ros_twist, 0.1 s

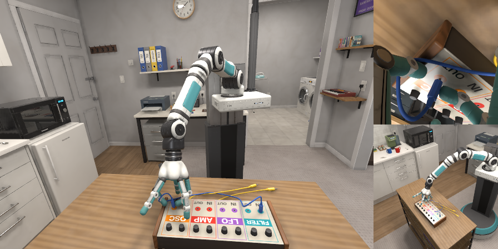R 702 -425 62, 43 -10 -90, 44 89 11, 70, tips 0 -31 136, 113 -37 129, 6 11 134, -50 69 146, -113 -37 129. Base. Camera 1172 -397 505, -94 8 -33, 10 99 -7

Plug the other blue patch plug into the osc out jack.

twist: {linear: {x: -0.001, y: 0.011, z: 0.006}, angular: {x: 0.09, y: 0.50, z: 0.15}}
gripper: {position: 0.065}
thumb: {thumb_x: 0.000, thumb_y: 0.000, thumb_z: 0.000}
index: {index_x: 0.000, index_y: 0.000, index_z: 0.000}
middle: {middle_x: 0.000, middle_y: 0.000, middle_z: 0.000}
ring: {ring_x: 0.020, ring_y: -0.029, ring_z: -0.003}
little: {little_x: 0.000, little_y: 0.000, little_z: 0.000}
cmd_vel: {linear: {x: 0.000, y: 0.000}, angular: {z: 0.00}}
